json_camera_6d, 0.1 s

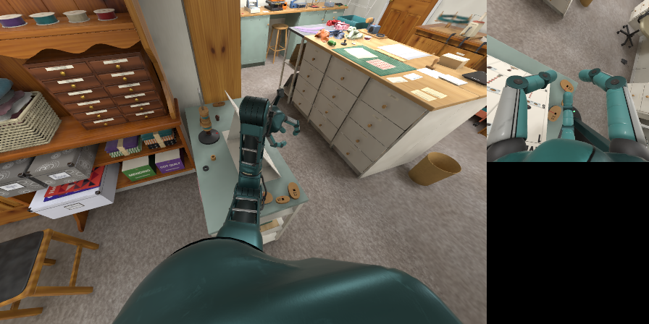R 158 -98 592, 66 31 68, 32 70 -64, 41, tips 0 -29 152, 25 15 153, -25 14 153. Base. Head -24 52. Camera 1462, 0 -61 -79
{"arm": {"position": [0.158, -0.098, 0.592], "rotation": [0.677, -0.641, -0.362, 0.325, 0.701, -0.635], "gripper": 0.041, "thumb": [0.000, -0.029, 0.152], "index": [0.025, 0.015, 0.153], "middle": [-0.025, 0.014, 0.153]}, "base": [0.000, 0.000, 0.000], "head": [-0.421, 0.910]}

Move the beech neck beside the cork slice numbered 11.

{"arm": {"position": [0.112, -0.136, 0.591], "rotation": [0.717, -0.620, -0.320, 0.349, 0.715, -0.605], "gripper": 0.042, "thumb": [0.000, -0.029, 0.152], "index": [0.025, 0.015, 0.153], "middle": [-0.026, 0.014, 0.152]}, "base": [0.000, 0.000, 0.000], "head": [-0.421, 0.910]}
